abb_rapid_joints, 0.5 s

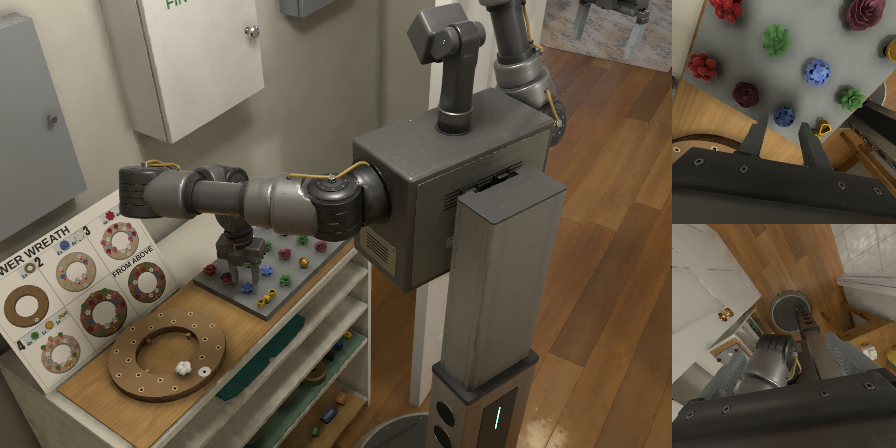R joints 159 -14 34 119 76 94 -161, 29 -372 1486, 2 11 -99, -100 -7 -3, 110. L joints 89 47 -117 119 -66 -14 113, 412 315 919, 0 0 -100, -73 -68 0, 43. Torso joints 840. Base. Camera -735 764 2031, 67 -42 -62, -55 -83 -3
T_ROB_R: MoveAbsJ [158.6,-14.5,34.4,119.3,76.1,93.5,-160.8], vmax, fine, tool0;
T_ROB_R: g_MoveTo 110.0;
T_ROB_L: MoveAbsJ [88.6,46.5,-117.1,119.1,-65.6,-14.3,112.7], vmax, fine, tool0;
T_ROB_L: g_MoveTo 43.2;
Set_torso [839.8];
Set_base [0.0,0.0,0.0];

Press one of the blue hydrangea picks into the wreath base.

T_ROB_R: MoveAbsJ [158.6,-14.7,34.6,119.4,76.1,93.6,-160.5], vmax, fine, tool0;
T_ROB_L: MoveAbsJ [85.4,46.4,-117.4,116.5,-63.4,-16.3,110.0], vmax, fine, tool0;
